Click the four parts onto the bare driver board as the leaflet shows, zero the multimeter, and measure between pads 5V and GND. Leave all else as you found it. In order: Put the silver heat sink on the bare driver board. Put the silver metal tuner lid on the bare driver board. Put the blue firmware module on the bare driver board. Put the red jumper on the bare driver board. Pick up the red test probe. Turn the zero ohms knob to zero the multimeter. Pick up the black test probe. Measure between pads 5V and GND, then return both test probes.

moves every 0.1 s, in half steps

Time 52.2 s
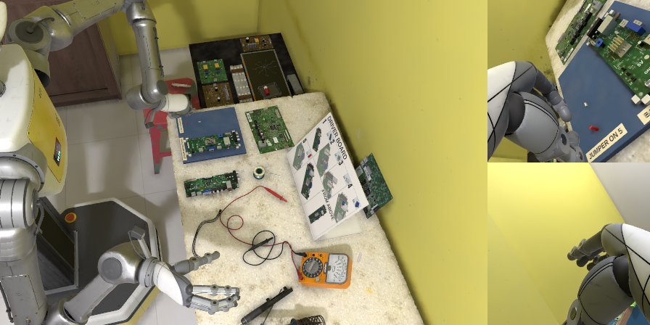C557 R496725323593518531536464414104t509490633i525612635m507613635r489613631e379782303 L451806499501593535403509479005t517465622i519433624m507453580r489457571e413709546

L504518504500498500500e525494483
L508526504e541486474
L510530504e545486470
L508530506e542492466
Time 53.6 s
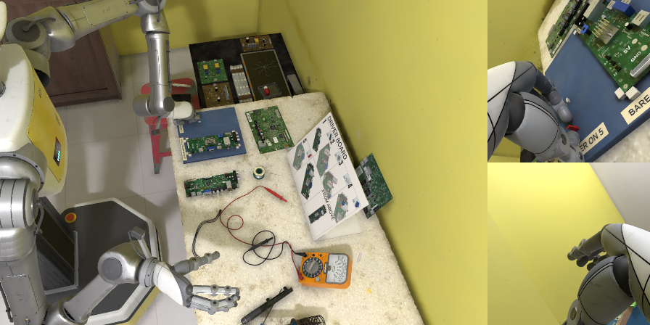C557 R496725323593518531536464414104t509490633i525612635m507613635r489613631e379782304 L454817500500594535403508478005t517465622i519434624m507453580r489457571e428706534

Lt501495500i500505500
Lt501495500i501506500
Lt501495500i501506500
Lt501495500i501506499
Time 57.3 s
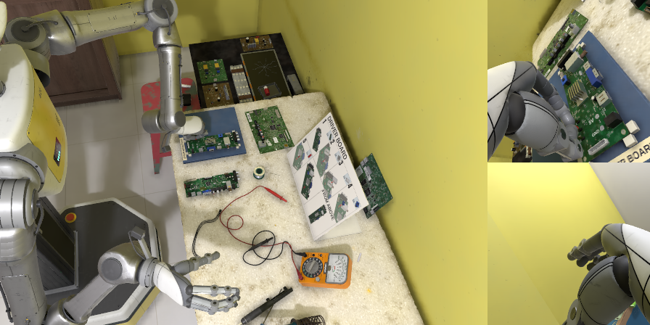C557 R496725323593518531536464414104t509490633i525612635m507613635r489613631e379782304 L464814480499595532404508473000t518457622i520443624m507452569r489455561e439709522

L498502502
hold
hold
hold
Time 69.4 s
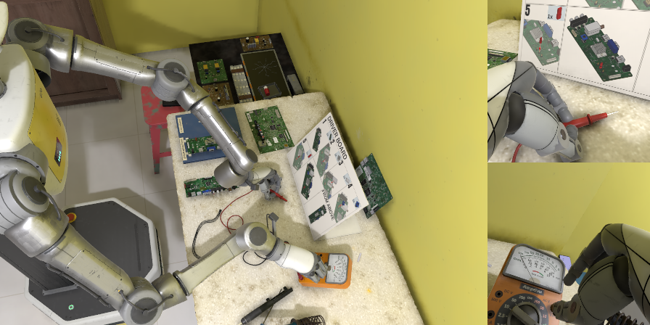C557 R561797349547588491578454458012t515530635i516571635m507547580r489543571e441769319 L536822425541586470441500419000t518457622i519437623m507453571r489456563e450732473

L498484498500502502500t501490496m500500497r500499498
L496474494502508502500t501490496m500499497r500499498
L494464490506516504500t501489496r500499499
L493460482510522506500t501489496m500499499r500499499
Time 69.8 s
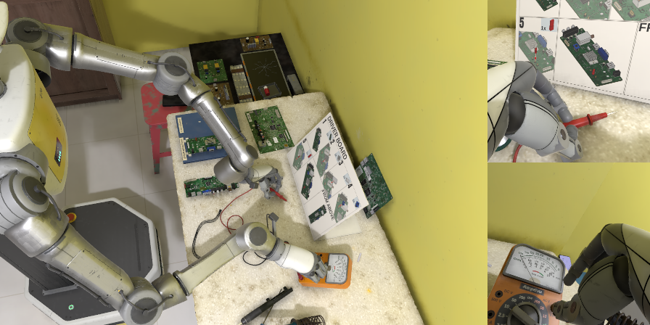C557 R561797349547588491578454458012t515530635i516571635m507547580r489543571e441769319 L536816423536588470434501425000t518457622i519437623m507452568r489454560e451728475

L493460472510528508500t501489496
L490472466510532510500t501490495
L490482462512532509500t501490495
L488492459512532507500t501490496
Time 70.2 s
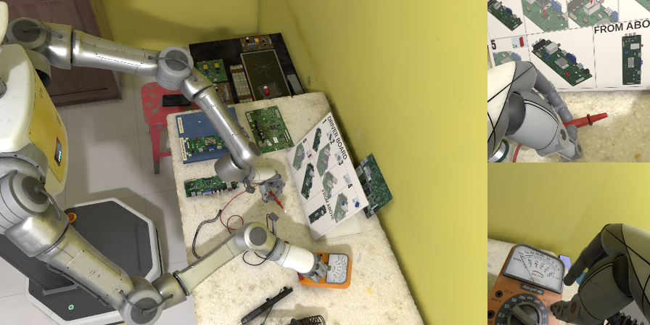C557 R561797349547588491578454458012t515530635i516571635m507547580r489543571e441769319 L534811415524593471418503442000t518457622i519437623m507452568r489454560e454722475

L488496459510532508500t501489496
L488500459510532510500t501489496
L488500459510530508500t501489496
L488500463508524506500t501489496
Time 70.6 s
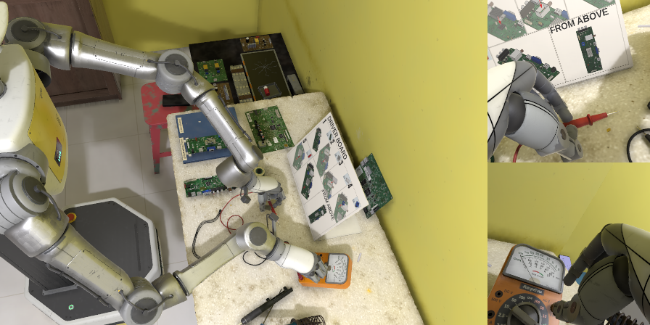C557 R561797349547588491578454458012t515530635i516571635m507547580r489543571e441769319 L531812406512596475407502463000t518457622i519437623m507452568r489454560e454720470

L488504467506518506500t501489495
L491504478504510504500t501490495
L493504486t501490495
Lt501490496
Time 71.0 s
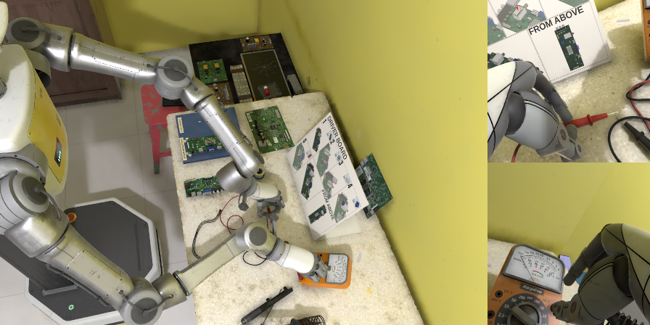C557 R561797349547588491578454458012t515530635i516571635m507547580r489543571e441769319 L530813401508597478405500469000t518457622i519437623m507452568r489454560e454721465

Lt501489496
Lt501489496
Lt501489496
Lt501489496
L500500500500502500500t501489496
L502504500502504500500t501489495
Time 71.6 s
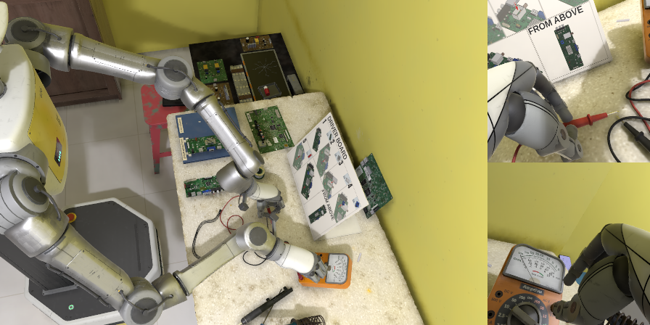C557 R561797349547588491578454458012t515530635i516571635m507547580r489543571e441769319 L530814401507597477405500469000t518457622i519437623m507452568r489454560e454722465

L504508498502508498500t501489495
L506512496504510498500t501490495
L506514498t501490496
L504514500502504500500t501490496
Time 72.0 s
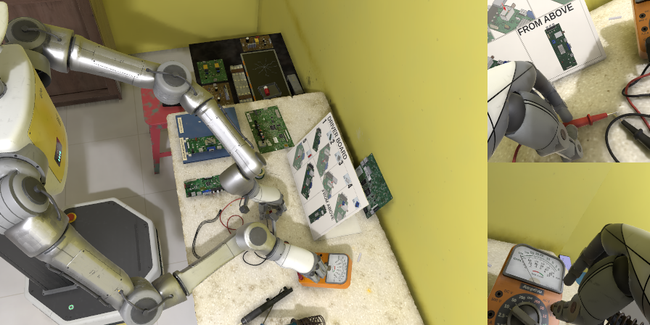C557 R561797349547588491578454458012t515530635i516571635m507547580r489543571e441769319 L532817401507598480403501474000t518457622i519437623m507452568r489454560e453724462

L500512500t501489496
L496510500t501489496
L496506502t501489496
L498502502t501489495
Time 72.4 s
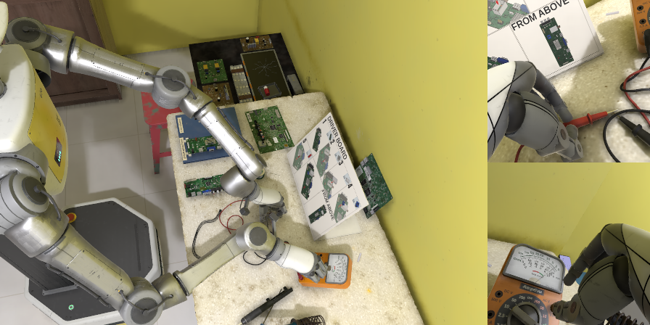C557 R561797349547588491578454458012t515530635i516571635m507547580r489543571e441769319 L532819401506598480403501475000t518457622i519437623m507452568r489454560e452726460

Lt501489495
Lt501489495
Lt501489496
Lt501489496
Lt501489496
R498498500502502500500 Lt501489495
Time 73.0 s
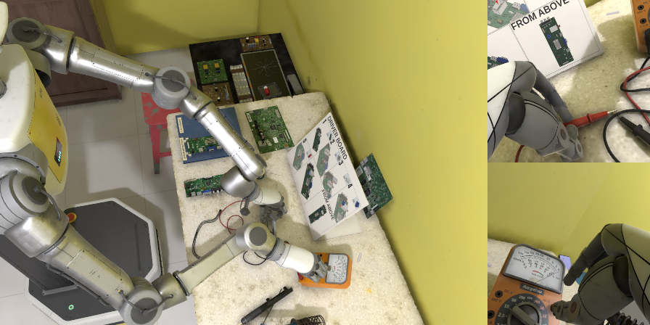C557 R561797349547588491578454458012t515530635i516571635m507547580r489543571e441769319 L532820401506598480403501475000t518457622i519437623m507452568r489454560e452726460

R498502498504508502500 Lt501489495
R500508496506514502500 L496498502t501489495
R500512496508518500500 Lt501489496
R500516496508520500500 Lt501489496
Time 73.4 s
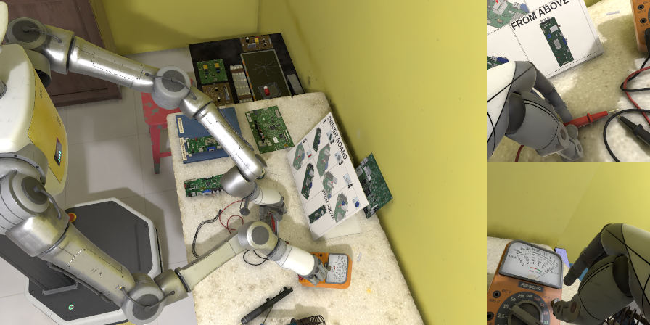C557 R561799348545589491574457449012t515530635i516571635m507547580r489543571e442770323 L532820401506598480403501475000t518457622i519437623m507452568r489454560e452726460

R502518496508520500500 Lt501489496
R504516496506516500500 Lt501489495
R504514498502510500500 Lt501489495
R502510498 Lt501489495
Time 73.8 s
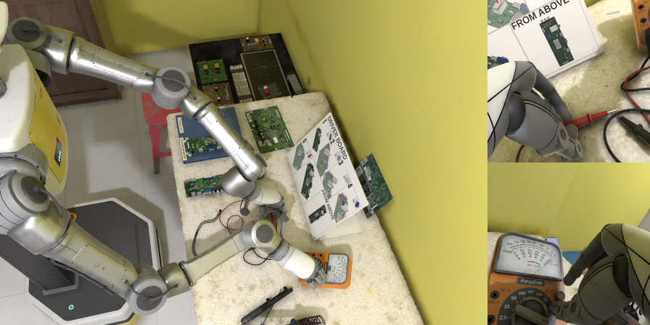C557 R562803347544589490568460438012t515530635i516571635m507547580r489543571e443771328 L532820401506598480403501475000t518457622i519437623m507452568r489454560e452726460

R502506500 Lt501489496
Lt500489496
Lt500489496
Rt501503500i500499500 Lt501489495
Rt501506500i500495500 Lt501489495
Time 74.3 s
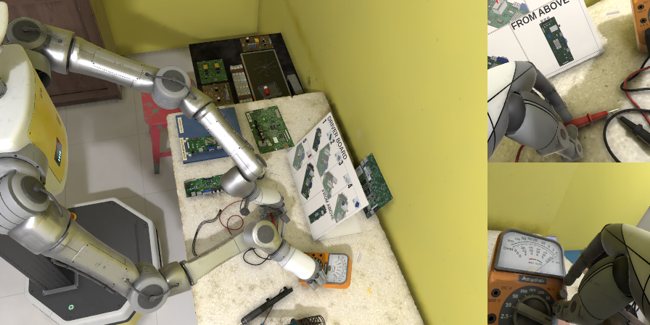C557 R563804347544589489568460438010t515532635i516570635m507547580r489543571e444771329 L532820401506598480403501475000t518457622i519437623m507452568r489454560e452726460

Rt501506500 Lt500489495
Rt501505500i501495500 Lt500489496
Rt501505500i501495500 Lt500489496
Rt501505500i501495500 Lt500489496
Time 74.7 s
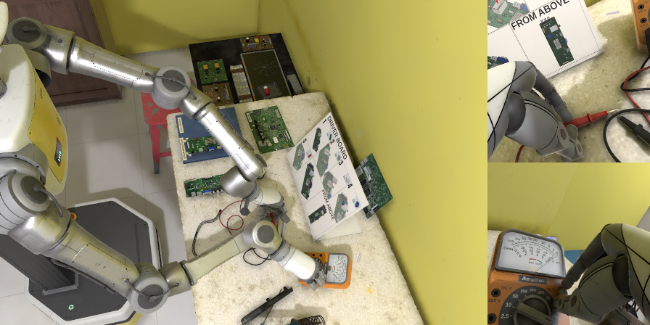C557 R563804347544589489568460438001t516538635i517564636m507547580r489543571e444771329 L532820401506598480403501475000t518457622i519437623m507452568r489454560e452726460

Rt500500499i500495500 Lt500489495
Rt500504499i500497499 Lt500489495
Rt501509497i501493497m500500497r500500497 Lt500489495
Rt501510497i501492497 Lt500489496
Rt501510497i501492497m500500496r500500497 Lt500489496
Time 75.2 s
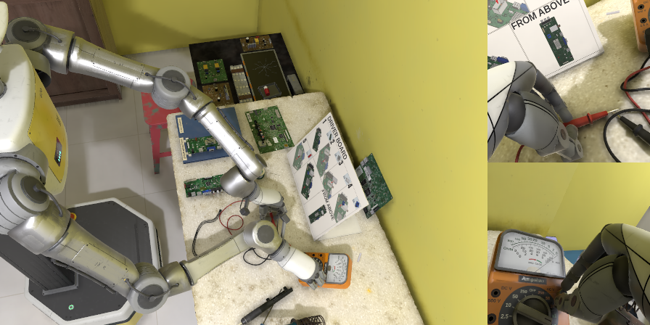C557 R563804347544589489568460438000t517539634i517562635m507547578r489543569e444771329 L532820401506598480403501475000t518457622i519437623m507452568r489454560e452726460

Rt500509497m500500497r500500497 Lt500489496
Rt500509497m500500497r500500497 Lt500489495
Rt500509498m500500497r500500497 Lt500489495
Rt500509498m500500497r500501497 Lt500489495i502510496
Rt500509498m500500497r500501497 Lt500489495
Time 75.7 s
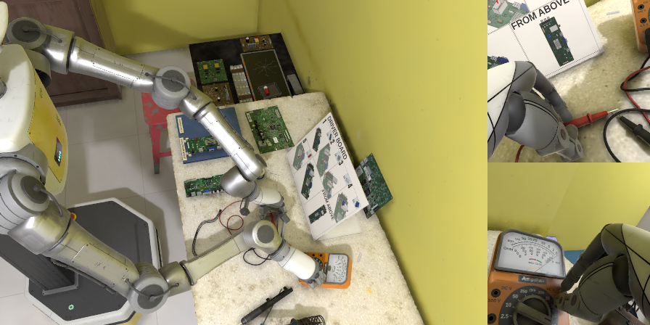C557 R563804347544589489568460438000t517540635i517562635m507548573r489544564e444771329 L532820401506598480403501475000t518457622i519437623m507452568r489454560e452726460

R498498500500498500500t500508497m500500497r500501497 Lt500489496
R498498500496492500500t500507497i501493498m500500497r500501498 Lt500489495
R498498500492484500500t500507497 Lt500489495
R498498500490478502500t500507498r500501501 Lt500489495
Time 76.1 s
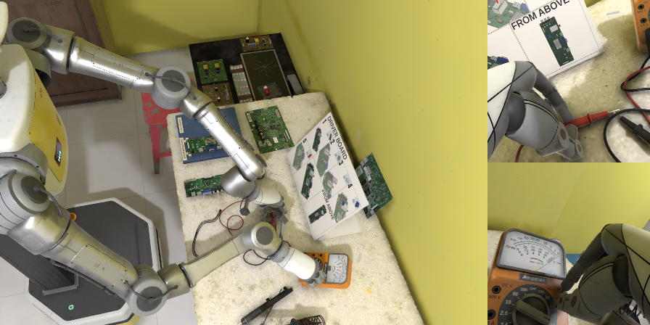C557 R563804347544589489571458444000t517539634i517562635m507548570r489545561e443771326 L532820401506598480403501475000t518457622i520437623m507452568r489454560e452726460

R498498500488476503500t500508498m500500501 Lt500489495
R498498500486472503500t500507498 Lt500489495
R498498502486470505500t500508498e500484460 Lt500489495
R498498500486472505500t500507498 Lt500489495
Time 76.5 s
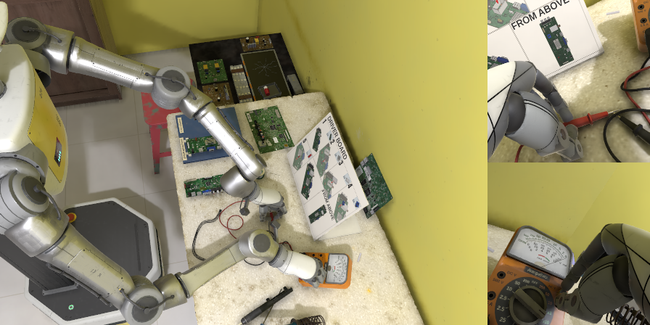C557 R563804347544589489582455464000t517540634i517562635m507548571r489546563e442769319 L532820401506598480403501475000t518457622i520437623m507452568r489454560e452726460

R498498500488474503500t500507498 Lt500489495
R498498500490476502500t500507498 L498498502t500489495
R498498500492482502500t500507498 Lt500489495
R498498500496488500500t500507498 L496498500t500489495
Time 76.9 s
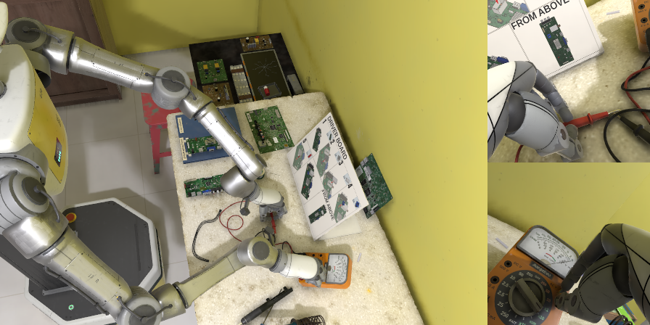C557 R563804347544589489587455482000t517540634i517562635m507548571r489546563e442766312 L532820401506598480403501475000t518457622i520437623m507452568r489454560e452726460

R498498502498494500500t500507498 Lt500489495
Rt499507498 Lt500489495
Rt499507498 Lt500489495
Rt499506498i501494498 Lt500489495
Rt499505498 Lt500489496
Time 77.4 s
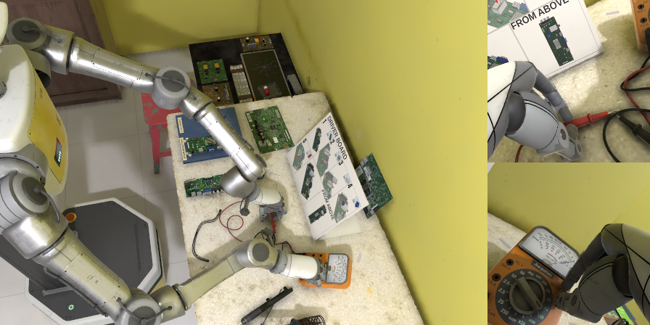C557 R563804347544589490588455485000t517540634i517562635m507548571r489546563e442766312 L532820401506598480403501475000t518457622i520437623m507452568r489454560e452726460

R500498500498496500500t499504499i501496499m500500501r500499501 Lt500489496
R500498500496492500500t499504499 Lt500489495
R498498500494486502500t499504499m500500502r500499502 Lt500489495
R498500500492482502500t499505499i500495499 Lt500489495
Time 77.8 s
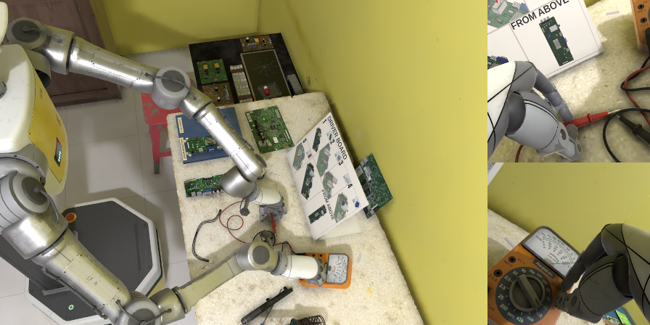C557 R563804347544589490589455494000t517540634i518562635m507548572r489545564e442764309 L532820401506598480403501475000t518457622i520437624m507452568r489454560e452726460

R498498502490480502500t499506498i500494498 Lt500490495
R498498502490480502500t500505499i501495499m500500499r500500499 Lt500490495
R500500500494486502500t500501499i501498499m500500499r500500499 Lt500489495
R498498500496492500500t500499500i500501500 Lt501489496
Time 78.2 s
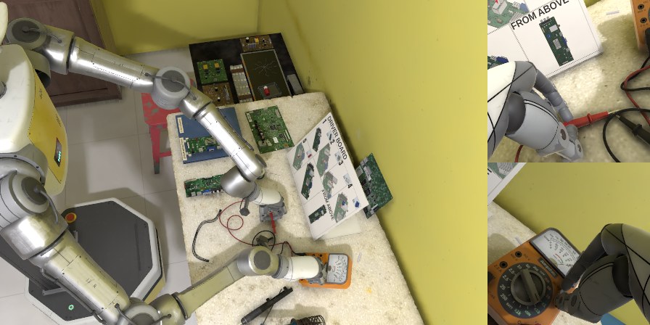C557 R563804347544589490590457507000t517539634i518562636m507548572r489545564e442761305 L532820401506598480403501475000t518457622i520437623m507452568r489454560e452726460

R498498502498496500500t500499500 Lt501489496
Rt500499500i500501500 Lt501489495
R498494500t500498500i500501500 Lt501489495
R496490500t500496500i500503500 Lt501489495
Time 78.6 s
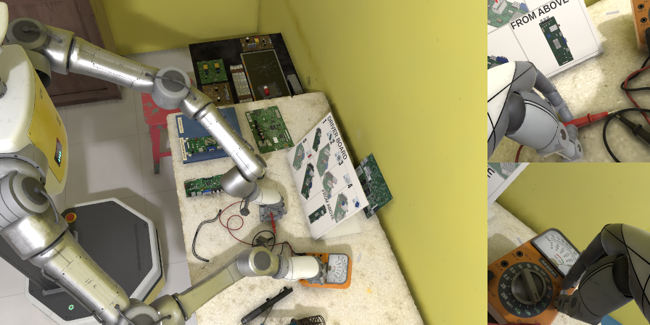C557 R563804347544589490590457508002t516538634i517564636m507548572r489545564e442760305 L532820401506598480403501475000t518457622i520437623m507452568r489454560e452726460

R490480502502504500500t499493500i499507500m500500502r500500503e502494496 Lt501489495
R484472505506510498500i499506500r500499505e500498496 Lt501489495
R482468505510518498500m500500502r500499505 L496498502t501489495
R482468505510522498500m500500502r500499504 Lt501489496
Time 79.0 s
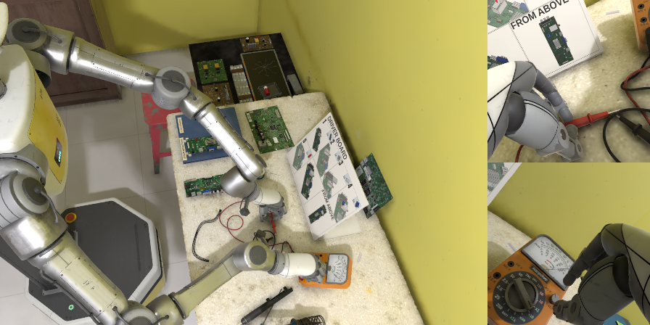C557 R560798347544589490590456497011t515531634i517570636m507548574r489544569e441760303 L532820401506598480403501475000t518457622i520437623m507452568r489454560e452727460

R486472505508520498500m500500502 Lt501489496
R492480504506514498500m499500502 Lt501489495
R496490504m499500502r500500501 Lt501489495
R498496502500502500500m500500502 Lt501489495
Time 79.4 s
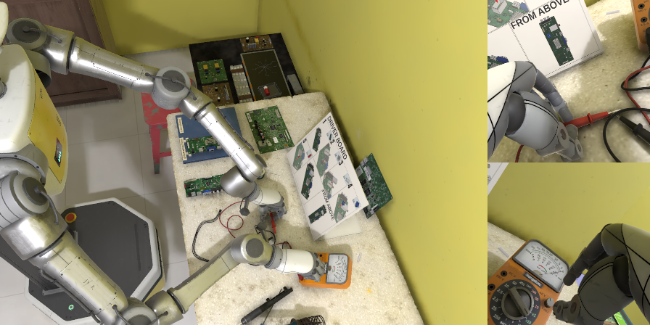C557 R559795348544589490588455488012t515531634i517571636m507547577r489543571e441762305 L532820401506598480403501475000t518457622i520437624m507452568r489454560e452727460

Rm500500502 Lt501489495
Rm500500502 Lt501489495
Rm500500502 Lt501489495
Rt499495501i499506501 Lt501490496
Rt497483502i499519502
Rt495470501i500529501m500500501
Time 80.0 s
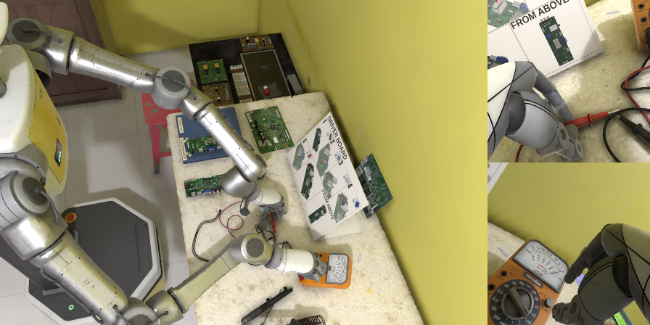C557 R559795348544589490589455488022t514524635i516579637m507547579r489543571e441762305 L532820401506598480403501475000t518457622i520437624m507452568r489454560e452727460

Rt495468498i501530498
Rt497476497i501522497
hold
Ri500504499
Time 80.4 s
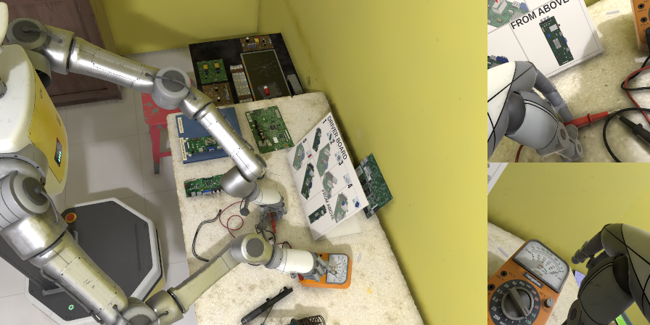C557 R559795348544589490589455488072t509491633i517611635m507547580r489543571e441762305 L532820401506598480403501475000t518457622i520437624m507452568r489454560e452727460

hold
R496498502t501503501i500498501
R490498504502504500500t501507501i500494501 L496488502
R484500509506508500500t502509501i500491501 L494480506
R475504515512512501500t502510500i500490500 L485470521502502500500
